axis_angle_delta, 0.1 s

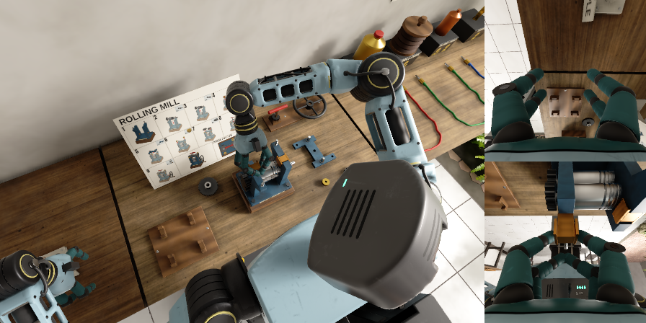R 319 6 245, -55 -1 -83, 1 -100 0, 24, tips 18 -19 130, 19 21 131, -19 4 125, -19 -6 125. L 268 534 201, 0 0 -100, 100 1 0, 61, tips 19 39 131, 19 -39 131, -19 -39 131, -19 39 131. Base. Camera 104 183 915, 35 -21 -91, -44 -90 4

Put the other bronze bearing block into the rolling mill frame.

right position: 0.0 0.0 -1.9; rotation: 0.14 -0.88 0.45 0.1; gripper: 0.9; thumb: 0.0 3.1 -1.5; index: 0.2 -4.8 -3.7; middle: 0.0 -2.7 -2.2; ring: 0.0 2.8 -2.2
left position: 0.0 0.0 0.0; rotation: 0.00 -1.00 0.07 0.1; gripper: 6.2; thumb: 0.0 0.0 0.0; index: 0.0 0.0 0.0; middle: 0.0 0.0 -0.1; ring: 0.0 0.0 0.0
base: 0.0 0.0 0.0
